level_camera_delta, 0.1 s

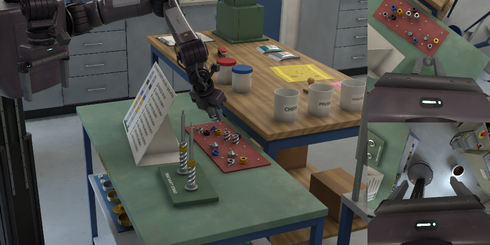R -342 456 1253, 0 100 0, -58 0 -82, 110. L 108 698 1658, 32 87 38, 78 -1 -63, 26. Base. Camera 924, 0 40 92, 100 0 0

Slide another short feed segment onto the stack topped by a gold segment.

R500500500500500500500 L480475457501512500490 B500500500
